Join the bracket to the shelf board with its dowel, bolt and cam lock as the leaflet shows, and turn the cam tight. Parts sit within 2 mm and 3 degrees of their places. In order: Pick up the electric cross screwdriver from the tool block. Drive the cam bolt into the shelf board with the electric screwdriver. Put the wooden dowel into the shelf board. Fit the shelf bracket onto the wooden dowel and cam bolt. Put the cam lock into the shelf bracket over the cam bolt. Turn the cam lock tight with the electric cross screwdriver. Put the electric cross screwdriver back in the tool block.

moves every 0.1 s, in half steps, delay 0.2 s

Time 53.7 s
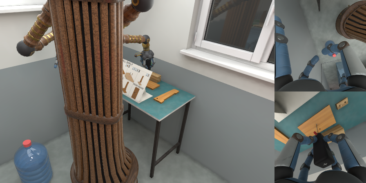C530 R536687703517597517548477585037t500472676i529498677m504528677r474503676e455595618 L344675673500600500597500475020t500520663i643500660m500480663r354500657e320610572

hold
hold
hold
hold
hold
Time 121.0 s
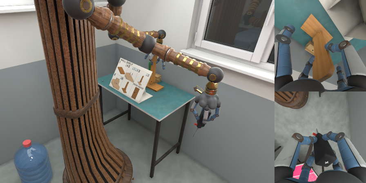C530 R604671478500600500594500467035t500472676i530492678m513526676r478509675e516581531 L550675696488599508431498427051t500534677i615500677m500463678r384500677e456603669

hold
hold
Lt500467481m501548469
hold
L497510497
L497496497
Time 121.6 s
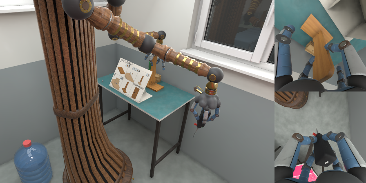C530 R604671478500600500594500467035t500472676i530492678m513526676r478509675e516581531 L551677696488599508431498428051t500534677i615500677m499463678r384500677e457603669

L497474497
L499444494500502500500
L503422486e505474524
L515440462500506500500
L529472437500510500500
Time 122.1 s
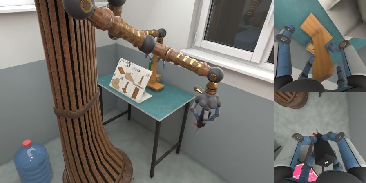C530 R604671478500600500594500467035t500472676i530492678m513526676r478509675e516581531 L551670696488599508430498428051t500534678i615500677m501463678r384500677e456602670

L538496425500512500500
L542506426500512500500t500466480m498548469
L540508425500514500500
L539506423500514500500
L539500423500514500500
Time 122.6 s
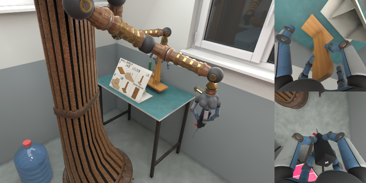C530 R604671478500600500594500467035t500472676i530492678m513526676r478509675e516581531 L561666678489599510424498435051t500534678i615500677m500463678r384500677e462602670

L538496425500514500500
L540492425500512500500e558482514
L541496432498510500500e561474519
L529520456498506500500e543492502
L511544478500504500500
